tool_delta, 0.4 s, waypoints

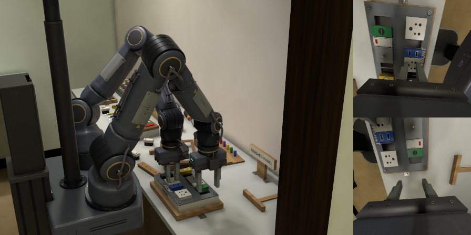R 85 705 1207, 0 100 0, 91 0 41, 54. L -33 740 1324, 0 100 1, -92 0 -40, 20. Base. Camera 1576, -1 36 93, 100 2 0

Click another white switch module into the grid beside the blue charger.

R500500500500500500500 L500500510 B500500500
